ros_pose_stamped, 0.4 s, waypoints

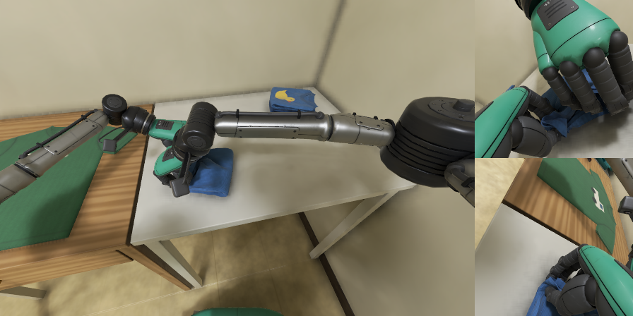R 450 141 18, 13 -12 -98, 12 99 -10, 4, tips 15 41 122, 21 61 126, 4 59 125, -13 54 122, -28 55 109. L 552 132 16, 3 -36 -93, 6 93 -35, 1, tips 16 -44 121, 22 -60 125, 4 -61 124, -12 -57 122, -28 -58 109. Base. Head 0 34. Camera 184 0 407, 68 0 -74, 0 -100 0
right_pose: {position: {x: 0.4497, y: 0.1408, z: 0.0182}, orientation: {x: 0.058, y: 0.994, z: -0.056, w: 0.070}}
right_gripper: {position: 0.0038}
right_thumb: {thumb_x: 0.0151, thumb_y: 0.0412, thumb_z: 0.1224}
right_index: {index_x: 0.0209, index_y: 0.0610, index_z: 0.1258}
right_middle: {middle_x: 0.0044, middle_y: 0.0590, middle_z: 0.1252}
right_ring: {ring_x: -0.0128, ring_y: 0.0542, ring_z: 0.1217}
right_little: {little_x: -0.0279, little_y: 0.0555, little_z: 0.1095}
left_pose: {position: {x: 0.5517, y: 0.1322, z: 0.0162}, orientation: {x: 0.028, y: 0.983, z: -0.181, w: 0.020}}
left_gripper: {position: 0.0011}
left_thumb: {thumb_x: 0.0164, thumb_y: -0.0444, thumb_z: 0.1212}
left_index: {index_x: 0.0216, index_y: -0.0597, index_z: 0.1251}
left_middle: {middle_x: 0.0043, middle_y: -0.0613, middle_z: 0.1244}
left_ring: {ring_x: -0.0125, ring_y: -0.0565, ring_z: 0.1218}
left_little: {little_x: -0.0276, little_y: -0.0584, little_z: 0.1093}
base: {forward: 0.0000, left: 0.0000, turn_left: 0.000}
head: {pan: -0.001, tilt: 0.601}

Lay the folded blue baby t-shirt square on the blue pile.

right_pose: {position: {x: 0.4502, y: 0.1393, z: 0.0263}, orientation: {x: 0.051, y: 0.995, z: -0.058, w: 0.068}}
right_gripper: {position: 0.0007}
right_thumb: {thumb_x: 0.0171, thumb_y: 0.0581, thumb_z: 0.1154}
right_index: {index_x: 0.0205, index_y: 0.0473, index_z: 0.1207}
right_middle: {middle_x: 0.0043, middle_y: 0.0538, middle_z: 0.1227}
right_ring: {ring_x: -0.0126, ring_y: 0.0530, ring_z: 0.1220}
right_little: {little_x: -0.0278, little_y: 0.0554, little_z: 0.1095}
left_pose: {position: {x: 0.5520, y: 0.1323, z: 0.0245}, orientation: {x: 0.029, y: 0.983, z: -0.178, w: 0.018}}
left_gripper: {position: 0.0000}
left_thumb: {thumb_x: 0.0172, thumb_y: -0.0565, thumb_z: 0.1160}
left_index: {index_x: 0.0207, index_y: -0.0479, index_z: 0.1211}
left_middle: {middle_x: 0.0047, middle_y: -0.0564, middle_z: 0.1225}
left_ring: {ring_x: -0.0125, ring_y: -0.0572, ring_z: 0.1218}
left_little: {little_x: -0.0275, little_y: -0.0591, little_z: 0.1093}
